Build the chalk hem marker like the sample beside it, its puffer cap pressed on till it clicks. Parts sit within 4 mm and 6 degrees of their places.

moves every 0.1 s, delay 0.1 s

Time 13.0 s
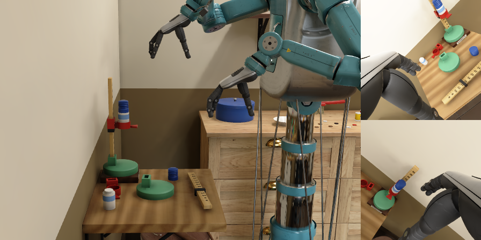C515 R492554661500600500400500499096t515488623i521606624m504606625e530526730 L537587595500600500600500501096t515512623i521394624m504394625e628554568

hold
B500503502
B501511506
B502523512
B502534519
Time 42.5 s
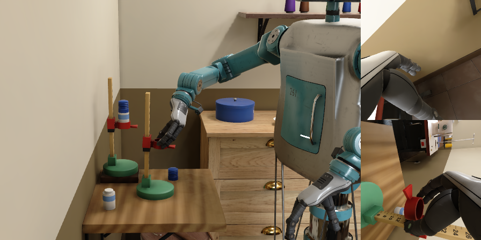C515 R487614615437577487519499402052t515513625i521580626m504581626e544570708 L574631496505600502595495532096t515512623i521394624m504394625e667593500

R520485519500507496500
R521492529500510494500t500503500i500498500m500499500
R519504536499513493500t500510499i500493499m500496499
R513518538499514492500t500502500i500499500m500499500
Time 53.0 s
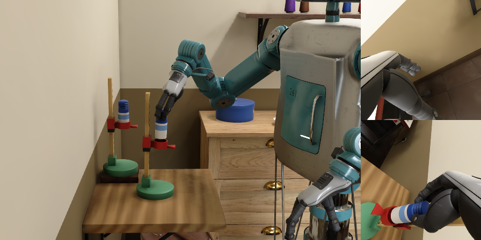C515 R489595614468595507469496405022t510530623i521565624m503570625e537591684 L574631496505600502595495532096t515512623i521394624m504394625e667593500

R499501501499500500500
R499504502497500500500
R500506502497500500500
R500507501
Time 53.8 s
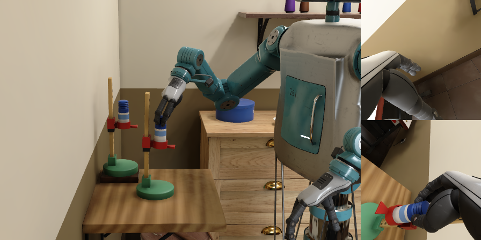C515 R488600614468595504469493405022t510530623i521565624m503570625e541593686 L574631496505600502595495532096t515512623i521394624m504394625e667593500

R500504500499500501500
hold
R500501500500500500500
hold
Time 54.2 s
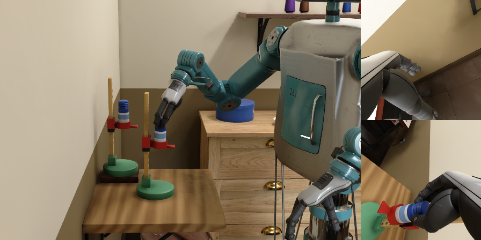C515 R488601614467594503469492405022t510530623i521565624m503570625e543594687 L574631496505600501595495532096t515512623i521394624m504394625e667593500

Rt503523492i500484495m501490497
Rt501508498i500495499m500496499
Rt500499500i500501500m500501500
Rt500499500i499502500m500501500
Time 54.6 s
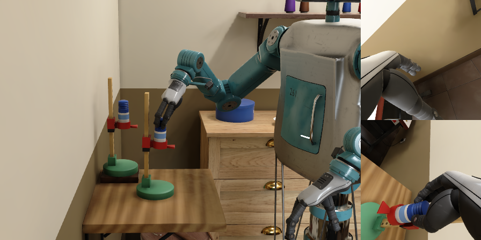C515 R488601614468595503469493405024t510529623i521565625m503571625e543594687 L574631496505600502595495532096t515512623i521394624m504394625e667593500

Rt501499500i499502500m500502500
Rt501499500i500502500m500502500
Rt501494500i500506500m500505500
Rt503492501i500507501
Rt504494501i500506501m501501500
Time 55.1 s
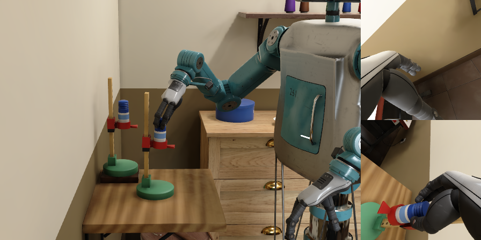C515 R488601614468595503469493405036t511523623i521571625m503576626e543594687 L574631496505600502595495532096t515512623i521394624m504394625e667593500

Ri500502501m501498500
R500498500t502496501i500503500m500499500
R503493500t501494500i500505500m500503500
R506486500t501495500
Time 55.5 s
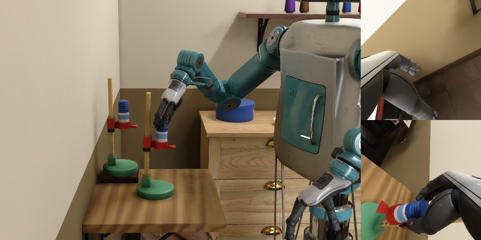C515 R489600614468595503469493405043t514518625i521576626m504576626e542593687 L574631496505600502595495532096t515512623i521394624m504394625e667593500

R512478500
R517471501e490493497
R522466501e487491495
R525464501e484488494
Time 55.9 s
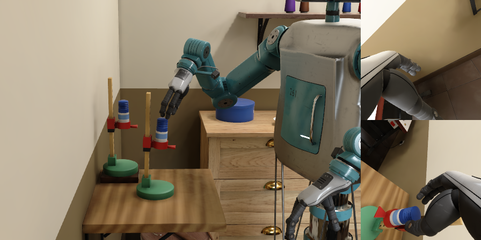C515 R494590614467594503469492405049t515515624i521579626m504579626e539591686 L574631496505600502595495532096t515512623i521394624m504394625e667593500

R524465501e482482498
R521469502e483475505
R515477502e486473510
R510486501e491478511
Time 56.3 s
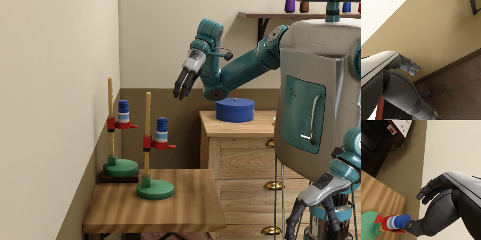C515 R504575615467594503469493405049t515515624i521579626m504579626e531581687 L574631496505600501595495532096t515512623i521394624m504394625e667593500

R505493500e496487506
hold
hold
hold
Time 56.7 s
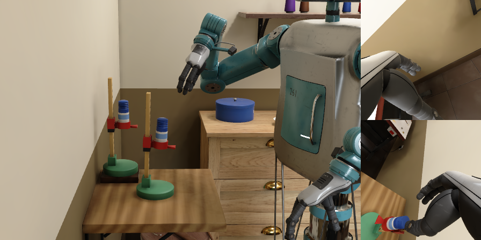C515 R506574615468595503469493405049t515515624i521579626m504579626e530577689 L574631496505600501595495532096t515512623i521394624m504394625e667593500

hold
hold
hold
hold
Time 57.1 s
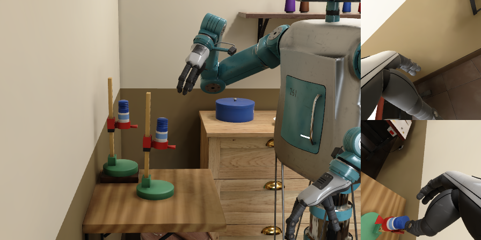C515 R506574615468595503469493405049t515515624i521579626m504579626e530577689 L574631496505600502595495532096t515512623i521394624m504394625e667593500

hold
hold
hold
hold
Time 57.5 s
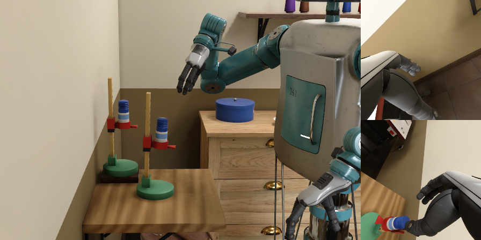C515 R506574615468595503469493405049t515515624i521579626m504579626e530577689 L574631496505600502595495532096t515512623i521394624m504394625e667593500

done
